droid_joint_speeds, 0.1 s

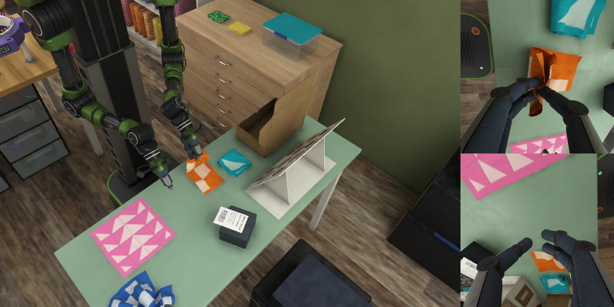R joints -11 -11 111 -16 -51 -146, 499 -152 105, 21 13 -97, -95 26 -17, 13, tips 0 -16 145, 12 15 146, -12 14 146. L joints -38 -9 106 -37 -56 -133, 456 25 92, 23 1 -97, 97 0 23, 0, tips 0 7 146, 12 -4 147, -12 -5 148. Torso joints 723. Base. Camera 1192 -524 1204, -45 46 -77, 70 71 2

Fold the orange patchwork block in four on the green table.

[0.00, 0.00, 0.00, 0.00, 0.00, 0.00, 0.89, 0.000, 0.000, 0.000, 0.000, 0.000, 0.000, 0.000, 0.000, 0.000, 0.33, 0.54, -0.43, 0.65, -0.45, -0.58, 1.00, 0.000, 0.000, 0.000, 0.000, 0.000, 0.000, 0.000, 0.000, 0.000, 0.000, 0.000, 0.000, 0.00]
